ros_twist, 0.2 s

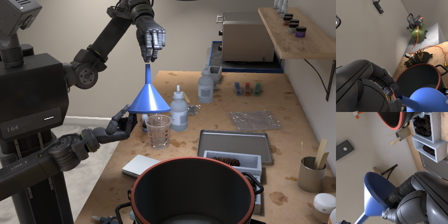R 479 182 1199, -5 62 78, 35 74 -57, 0, tips 12 33 105, 21 43 106, 6 45 105, -9 36 47, -18 35 43. L 465 257 1320, 26 -19 -95, -95 12 -29, 12, tips 13 -30 102, 19 -54 104, 5 -55 103, -8 -34 54, -18 -33 49. Camera 1178 -180 1575, -74 51 -44, 58 81 -3

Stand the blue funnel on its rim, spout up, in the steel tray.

right_twist: {linear: {x: 0.000, y: -0.002, z: 0.000}, angular: {x: 0.00, y: 0.00, z: 0.00}}
right_gripper: {position: 0.000}
right_thumb: {thumb_x: 0.000, thumb_y: 0.000, thumb_z: 0.000}
right_index: {index_x: 0.000, index_y: 0.000, index_z: 0.000}
right_middle: {middle_x: 0.000, middle_y: 0.000, middle_z: 0.000}
right_ring: {ring_x: 0.000, ring_y: 0.000, ring_z: 0.000}
right_little: {little_x: 0.000, little_y: 0.000, little_z: 0.000}
left_twist: {linear: {x: 0.029, y: -0.019, z: -0.090}, angular: {x: 0.02, y: -0.02, z: 0.00}}
left_gripper: {position: 0.026}
left_thumb: {thumb_x: -0.002, thumb_y: 0.061, thumb_z: 0.016}
left_index: {index_x: 0.003, index_y: -0.027, index_z: 0.006}
left_middle: {middle_x: 0.000, middle_y: -0.024, middle_z: 0.008}
left_ring: {ring_x: 0.000, ring_y: 0.002, ring_z: 0.007}
left_little: {little_x: -0.001, little_y: 0.003, little_z: 0.006}
